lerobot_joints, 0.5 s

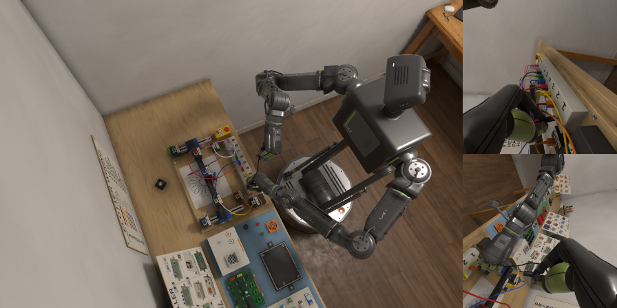R joints 68 34 -37 115 73 -85 -36, 490 -83 308, 59 0 -81, 0 100 1, 0, tips 14 39 125, 17 51 126, 6 44 68, -10 41 61, -21 40 55. L joints 77 28 -100 95 48 -17 -17, 537 -51 76, 64 -22 -74, 15 98 -16, 0, tips 14 -39 124, 17 -50 125, 6 -44 68, -10 -41 60, -22 -40 54. Torso joints 454. Base. Camera 816 264 1424, -19 -33 -92, -90 43 3
{"right_j1.pos": 68.0, "right_j2.pos": 33.6, "right_j3.pos": -37.3, "right_j4.pos": 114.7, "right_j5.pos": 72.7, "right_j6.pos": -85.0, "right_j7.pos": -36.3, "right_grip.pos": 0, "right_thumb_x.pos": 14.4, "right_thumb_y.pos": 39.4, "right_thumb_z.pos": 125.5, "right_index_x.pos": 16.6, "right_index_y.pos": 51.3, "right_index_z.pos": 125.5, "right_middle_x.pos": 6.4, "right_middle_y.pos": 43.8, "right_middle_z.pos": 67.6, "right_ring_x.pos": -10.1, "right_ring_y.pos": 41.2, "right_ring_z.pos": 60.5, "right_little_x.pos": -21.2, "right_little_y.pos": 39.9, "right_little_z.pos": 54.9, "left_j1.pos": 76.8, "left_j2.pos": 28.3, "left_j3.pos": -99.9, "left_j4.pos": 95.4, "left_j5.pos": 47.8, "left_j6.pos": -16.8, "left_j7.pos": -17.0, "left_grip.pos": 0, "left_thumb_x.pos": 14.3, "left_thumb_y.pos": -38.8, "left_thumb_z.pos": 124.2, "left_index_x.pos": 16.9, "left_index_y.pos": -50.5, "left_index_z.pos": 125.1, "left_middle_x.pos": 6.0, "left_middle_y.pos": -43.6, "left_middle_z.pos": 68.4, "left_ring_x.pos": -9.7, "left_ring_y.pos": -41.3, "left_ring_z.pos": 60.2, "left_little_x.pos": -21.5, "left_little_y.pos": -40.0, "left_little_z.pos": 54.4, "t1.pos": 453.8, "forward.pos": 0.0, "left.pos": 0.0, "turn_left.pos": 0.0}

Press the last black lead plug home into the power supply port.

{"right_j1.pos": 68.0, "right_j2.pos": 33.6, "right_j3.pos": -37.3, "right_j4.pos": 114.7, "right_j5.pos": 72.7, "right_j6.pos": -85.0, "right_j7.pos": -36.3, "right_grip.pos": 0, "right_thumb_x.pos": 15.4, "right_thumb_y.pos": 47.3, "right_thumb_z.pos": 123.2, "right_index_x.pos": 17.5, "right_index_y.pos": 44.6, "right_index_z.pos": 123.3, "right_middle_x.pos": 6.4, "right_middle_y.pos": 43.7, "right_middle_z.pos": 67.6, "right_ring_x.pos": -10.6, "right_ring_y.pos": 41.2, "right_ring_z.pos": 59.9, "right_little_x.pos": -20.7, "right_little_y.pos": 39.9, "right_little_z.pos": 54.9, "left_j1.pos": 75.1, "left_j2.pos": 29.4, "left_j3.pos": -98.1, "left_j4.pos": 97.9, "left_j5.pos": 45.3, "left_j6.pos": -18.7, "left_j7.pos": -16.0, "left_grip.pos": 0, "left_thumb_x.pos": 15.3, "left_thumb_y.pos": -46.9, "left_thumb_z.pos": 122.2, "left_index_x.pos": 17.9, "left_index_y.pos": -42.5, "left_index_z.pos": 122.2, "left_middle_x.pos": 6.0, "left_middle_y.pos": -43.6, "left_middle_z.pos": 66.3, "left_ring_x.pos": -9.7, "left_ring_y.pos": -42.2, "left_ring_z.pos": 58.2, "left_little_x.pos": -21.5, "left_little_y.pos": -41.0, "left_little_z.pos": 53.4, "t1.pos": 453.8, "forward.pos": -0.1, "left.pos": 0.0, "turn_left.pos": 0.0}
